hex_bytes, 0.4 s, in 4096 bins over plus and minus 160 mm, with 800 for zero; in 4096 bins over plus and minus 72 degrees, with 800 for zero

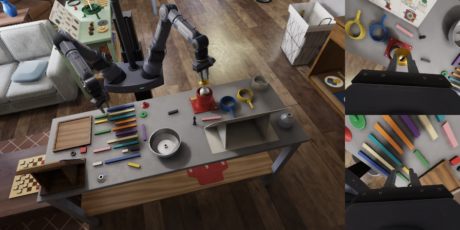R -513 999 862, 0 100 0, -47 0 -88, 36. L 119 870 949, 11 98 -18, -86 0 -52, 26. Base. Camera 1151, -6 78 62, 100 8 0

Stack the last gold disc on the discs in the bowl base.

7FE8007FF800800800AC68057FC805800800800FFB92D6C68AC
